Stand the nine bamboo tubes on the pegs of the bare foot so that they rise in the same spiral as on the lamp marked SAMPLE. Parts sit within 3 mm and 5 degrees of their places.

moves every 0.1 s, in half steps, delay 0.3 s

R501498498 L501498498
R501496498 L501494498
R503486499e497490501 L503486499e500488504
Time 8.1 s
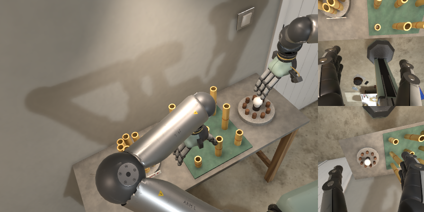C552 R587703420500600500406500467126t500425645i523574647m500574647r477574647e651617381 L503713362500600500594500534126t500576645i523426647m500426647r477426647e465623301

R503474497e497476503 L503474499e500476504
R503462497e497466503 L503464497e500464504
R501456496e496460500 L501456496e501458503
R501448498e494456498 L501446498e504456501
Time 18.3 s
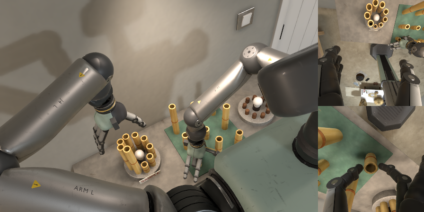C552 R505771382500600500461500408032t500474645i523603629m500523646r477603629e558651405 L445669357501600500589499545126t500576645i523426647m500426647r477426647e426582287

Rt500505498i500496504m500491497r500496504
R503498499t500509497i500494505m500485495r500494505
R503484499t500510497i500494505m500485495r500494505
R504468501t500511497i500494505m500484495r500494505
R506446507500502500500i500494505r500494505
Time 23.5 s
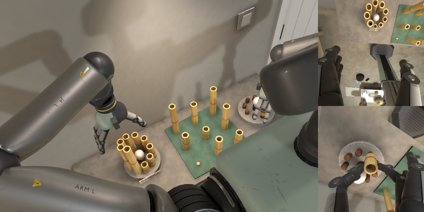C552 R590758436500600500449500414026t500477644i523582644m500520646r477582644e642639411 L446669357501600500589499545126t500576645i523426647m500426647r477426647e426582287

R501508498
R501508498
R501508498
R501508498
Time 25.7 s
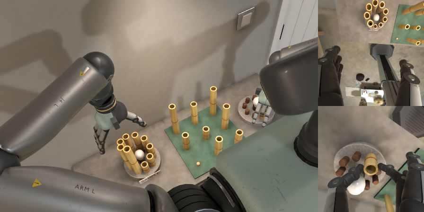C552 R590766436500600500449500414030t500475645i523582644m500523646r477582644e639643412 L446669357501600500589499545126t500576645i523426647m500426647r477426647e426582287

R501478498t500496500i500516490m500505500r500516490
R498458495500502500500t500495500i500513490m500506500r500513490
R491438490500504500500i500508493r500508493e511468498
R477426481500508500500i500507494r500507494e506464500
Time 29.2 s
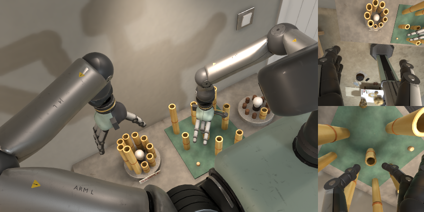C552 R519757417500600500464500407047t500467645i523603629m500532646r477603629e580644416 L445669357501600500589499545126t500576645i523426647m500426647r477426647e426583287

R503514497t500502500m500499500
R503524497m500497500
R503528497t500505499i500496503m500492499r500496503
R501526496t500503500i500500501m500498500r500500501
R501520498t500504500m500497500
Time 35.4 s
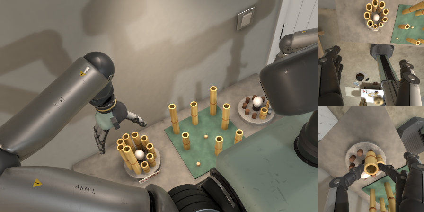C552 R598752442500600501490501401026t500478645i523577645m500521646r477577645e648635408 L446669357501600500589499545126t500576645i523426647m500426647r477426647e426582287

R501508498
R499508497
R499508497
R501508498
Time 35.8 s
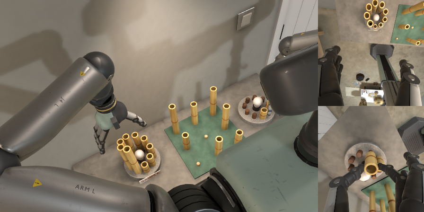C552 R598754442500600501490500401026t500478645i523577645m500521646r477577645e647636409 L446669357501600500589499545126t500576645i523426647m500426647r477426647e426582287

R501508498
R501508498
R501508498
R499508497
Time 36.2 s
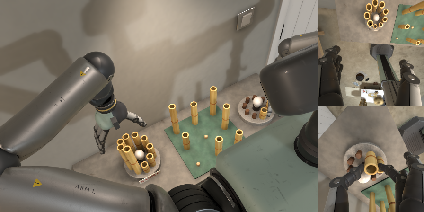C552 R598756442500600500490500401026t500478645i523577645m500521646r477577645e646637409 L446669357501600500589499545126t500576645i523426647m500426647r477426647e426582287

R500508496
R501508496
R501508498
R499506497
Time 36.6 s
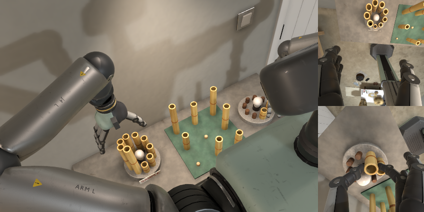C552 R598759442500600501490501401026t500478645i523577645m500521646r477577645e645638409 L446669357501600500589499545126t500576645i523426647m500426647r477426647e426582287

R499502497
hold
hold
R501502498t500506498m500491497
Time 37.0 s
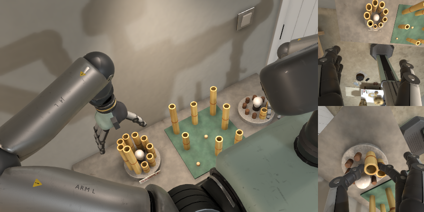C552 R598760442500600501490501401026t500478645i523577645m500521646r477577645e645639409 L446669357501600500589499545126t500576645i523426647m500426647r477426647e426582287

Rt500501500m500499500
Rt500499500m500501500
hold
Rt500499500m500501500
Rt500499500
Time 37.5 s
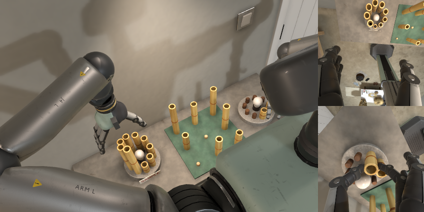C552 R598761442500600501490501401027t500477645i523577645m500522647r477577645e644639410 L446669357501600500589499545126t500576645i523426647m500426647r477426647e426582287

Rt500495500i500502499m500504500r500502499
Rt500495500
Rt500497500i500506497r500506497
R501496498i500514492m500501500r500514492
R501482498t500497500i500516491m500503500r500516491
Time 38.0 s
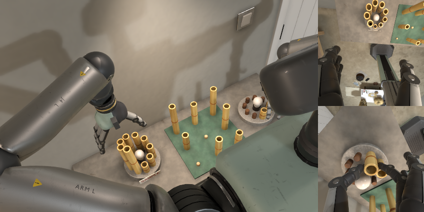C552 R598761442500600501490501401033t500474645i523578645m500525647r477578645e644639410 L446669357501600500589499545126t500576645i523426647m500426647r477426647e426582287

R497464497t500495500m500505500
R491444490t500495500i500511492r500511492
R481434478500502500500i500508494r500508494
R458436460500506500500i500506495r500506495
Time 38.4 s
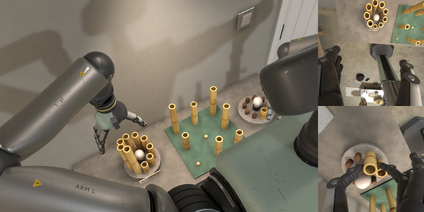C552 R598758442500600501490501401039t500471645i523592637m500528647r477592637e646638409 L446669357501600500589499545126t500576645i523426647m500426647r477426647e426582287

R436450443498508499500
R422470431498508499500i500501499r500501499
R418492430498508499500
R415508426498508499500e429508533
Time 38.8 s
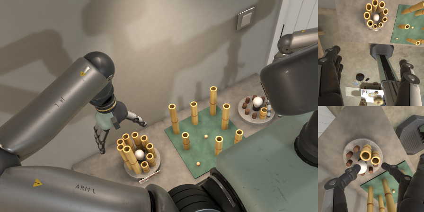C552 R591745436499600501487501401047t500467645i523601630m500531647r477601630e647633409 L446669357501600500589499545126t500576645i523426647m500426647r477426647e426582287

R420518429498506499500
R423524434500506500500
R431526439
R441526447500504500500
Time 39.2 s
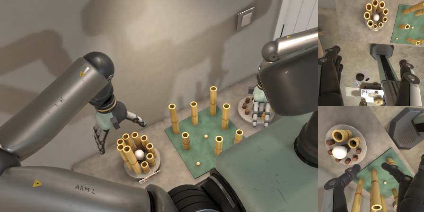C552 R573745421500600500481500402047t500467645i523602629m500532647r477602629e634635415 L446669357501600500589499545126t500576645i523426647m500426647r477426647e426582287

R455522461
R470514473
R483508483499502502500
R495504492
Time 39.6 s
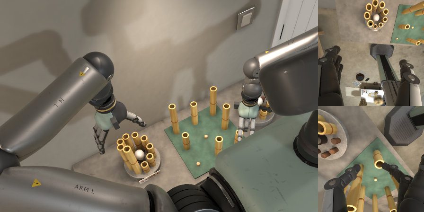C552 R558750409500600500477500403047t500467645i523602629m500532647r477602629e619642418 L446669357501600500589499545126t500576645i523426647m500426647r477426647e426582287

hold
R501498498
hold
R501500498
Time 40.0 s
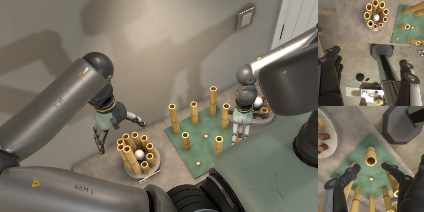C552 R555752406500600500476500403047t500467645i523602629m500532647r477602629e617643418 L446669357501600500589499545126t500576645i523426647m500426647r477426647e426582287

R503506497
R503514497t500502500m500498500e491504501
R503524497t500504499i500499501m500494499r500499501
R503528497t500502500i500501500m500498500r500501500
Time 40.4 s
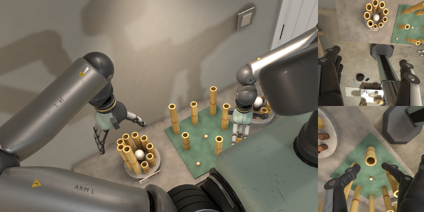C552 R555753406500600500477500403047t500467645i523602629m500532647r477602629e617643418 L446669357501600500589499545126t500576645i523426647m500426647r477426647e426582287

R503524497m500499500
R503518499t500504500i500498501m500494499r500498501
R503512499t500502500i500499500m500498500r500499500
R501506498t500504500i500501499m500496500r500501499
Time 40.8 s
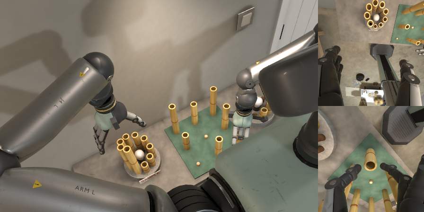C552 R555759406500600500476500403042t500469645i523603629m500528647r477603629e615646418 L446669357501600500589499545126t500576645i523426647m500426647r477426647e426583287

R501502498t500505500m500496500
Rt500505500
Rt500505500m500496500
Rt500505500m500496500
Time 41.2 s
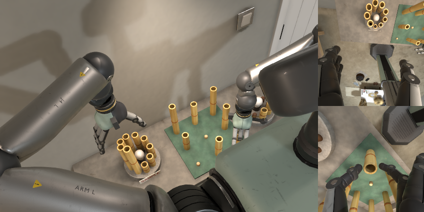C552 R555761406500600500477500403034t500473645i523599632m500524646r477599632e615647418 L446669357501600500589499545126t500576645i523426647m500426647r477426647e426583287

Rt500501500m500498500
Rt500505498i500501499m500491497r500501499
Rt500509496i500497502m500484494r500497502
Rt500512496i500494505m500482493r500494505
R503500499i500493505r500493505
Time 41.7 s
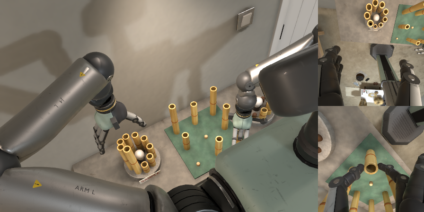C552 R555761406500600500477500403028t500476645i523600631m500522647r477600631e615647418 L446669357501600500589499545126t500576645i523426647m500426647r477426647e426583287

Ri500495503r500495503
R503500499i500496503r500496503
Ri500493504r500494504
hold
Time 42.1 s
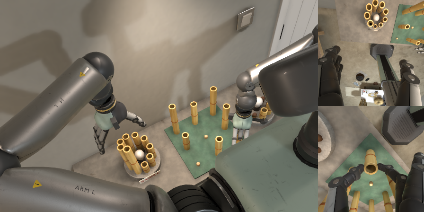C552 R555761406500600500477500403026t500477644i523591638m500520646r477591638e615647418 L446669357501600500589499545126t500576645i523426647m500426647r477426647e426583287

Ri500497502r500497502
R501490498i500496502r500498501
R501476498
R505454504i500498501r500499500
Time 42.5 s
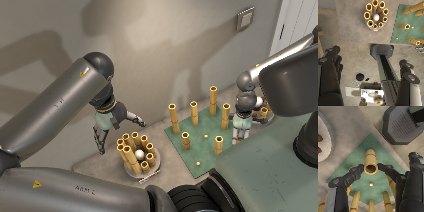C552 R555761406500600500477500403026t500477644i523585642m500520646r477586642e615647418 L446669357501600500589499545126t500576645i523426647m500426647r477426647e426583287

R509434510i500498501r500499501
R518424524i500498501r500498501
R534422545e540442496
R543430560500498500500r500501499e549448491
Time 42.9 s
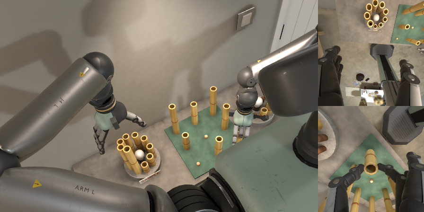C552 R556752407500600500477500403026t500477644i523583643m500520646r477585642e619642418 L446669357501600500589499545126t500576645i523426647m500426647r477426647e426583287

R550438571i500498500r500499500
R555448575
R559454581501502498500i500498501r500497501
R561462581501504498500r500497501
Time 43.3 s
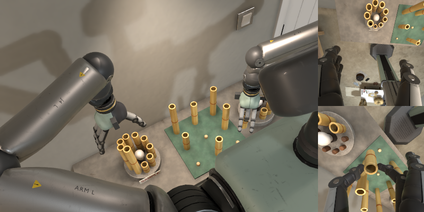C552 R564736419499600500477500403026t500477644i523580644m500520646r477584643e630632416 L446669357501600500589499545126t500576645i523426647m500426647r477426647e426582287

R561470580500506500500r500496501
R564480578500512500500
R569490576501518498500e514492492
R568502567501526498500
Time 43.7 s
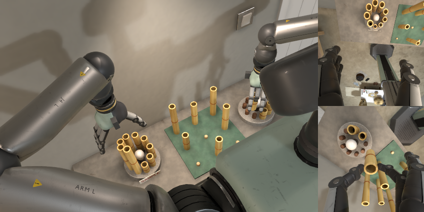C552 R578728437500600500475499403026t500477644i523578645m500520646r477579644e640628412 L446669357501600500589499545126t500576645i523426647m500426647r477426647e426583287

R565514555502532501500
R554526538502534501500
R541530522501534498500
R529534509501534498500
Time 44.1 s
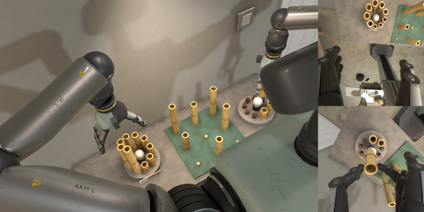C552 R593729453500600499457499410026t500477644i523578645m500520646r477578644e645628410 L446669357501600500589499545126t500576645i523426647m500426647r477426647e426582287

R520536499502534501500
R512536492502532501500
R507532488500526500500
R501526485500522500500
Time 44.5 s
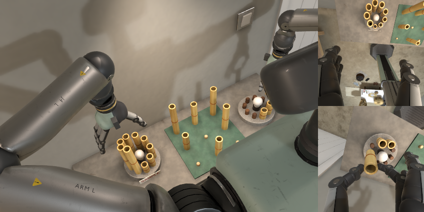C552 R600737456500600500435500424026t500477644i523578645m500520646r477578644e646632409 L446669357501600500589499545126t500576645i523426647m500426647r477426647e426582287

R499522487500518500500
R498514489500512500500
R499508491500508500500
R498504495
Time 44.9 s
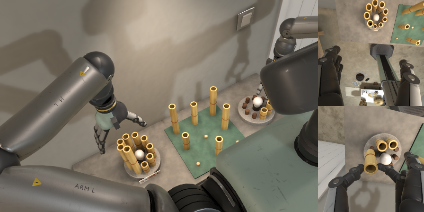C552 R601743454500600500423500437026t500477644i523578645m500520646r477578644e647635409 L446669357501600500589499545126t500576645i523426647m500426647r477426647e426582287

R500500496502502501500
hold
hold
hold
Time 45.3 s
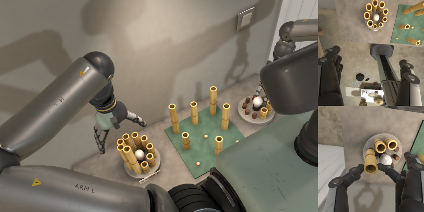C552 R600745453500600500420500440026t500477644i523578645m500520646r477578644e647636408 L446669357501600500589499545126t500576645i523426647m500426647r477426647e426582287

hold
R499498497
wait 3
R500500496
R498502493
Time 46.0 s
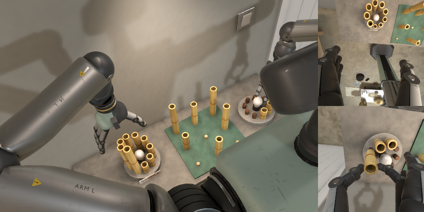C552 R600745453500600500420500440026t500477644i523578645m500520646r477578644e647636408 L446669357501600500589499545126t500576645i523426647m500426647r477426647e426582287

R498506493
R500508496
R501510496
R501508498
R499508497
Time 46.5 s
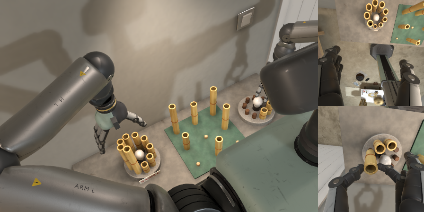C552 R600746452500600500420500440026t500477644i523578645m500520646r477578644e647637408 L446669357501600500589499545126t500576645i523426647m500426647r477426647e426582287

R499508497
R501508498e488500508
R501508498
R499506497500500500500
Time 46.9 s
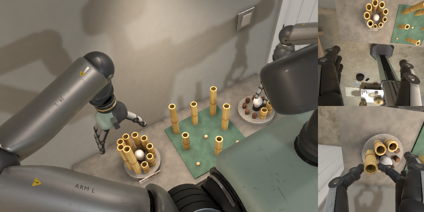C552 R600749452500600500420500440026t500477644i523578645m500520646r477578644e646638409 L446669357501600500589499545126t500576645i523426647m500426647r477426647e426582287

R501508496
R501510496
R501508498
R499508497
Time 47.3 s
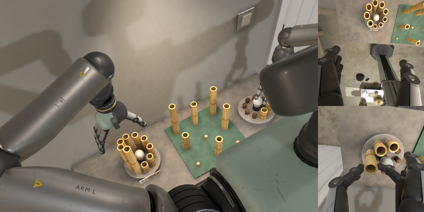C552 R600751452500600500420500440026t500477644i523578645m500520646r477578644e645638409 L446669357501600500589499545126t500576645i523426647m500426647r477426647e426583287

R499508497
R499508497
R501508498
R501508498
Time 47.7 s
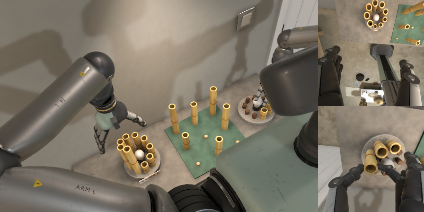C552 R600753452500600500420500440026t500477644i523578645m500520646r477578644e644639410 L446669357501600500589499545126t500576645i523426647m500426647r477426647e426583287

R501504498
R499502497
hold
R501498498
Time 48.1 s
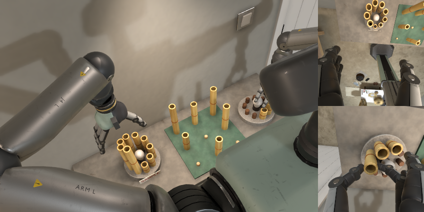C552 R600755452500600500420500440025t500477644i523578645m500520646r477578644e644640410 L446669357501600500589499545126t500576645i523426647m500426647r477426647e426583287

R501498498
hold
hold
hold
hold
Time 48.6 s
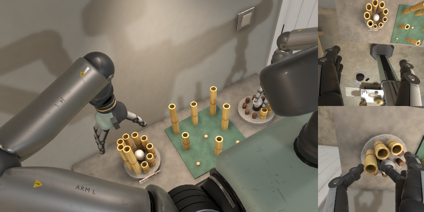C552 R600755452500600500420500440025t500477644i523578645m500520646r477578644e644640410 L446669357501600500589499545126t500576645i523426647m500426647r477426647e426583287

R499500497t500509498m500486496
Rt500504499m500495499
Rt500499500m500501500
hold
Rt500499500
Rt500499500m500500499
Rt500497500i500503499m500503500r500503499
Rt500496500m500504500
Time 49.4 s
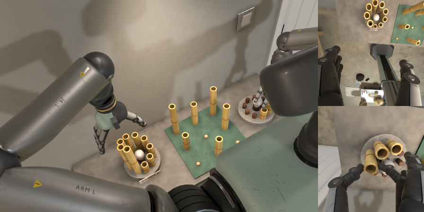C552 R600755452500600500420500440029t500475645i523578645m500522646r477578644e644640410 L446669357501600500589499545126t500576645i523426647m500426647r477426647e426583287

R501498496t500497500i500502499m500503500
Ri500511494m500502501r500511494
Ri500512493r500514492
R501498498i500511493m500501501r500513492
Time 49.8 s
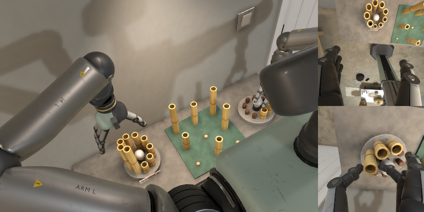C552 R600755452500600500420500440034t500473645i523581644m500525646r477580644e644640410 L446669357501600500589499545126t500576645i523426647m500426647r477426647e426583287

Ri500506495r500511492
Ri500510492r500509493
R501490498t500497500i500511491m500504500r500507494
R501478498t500495500m500505500
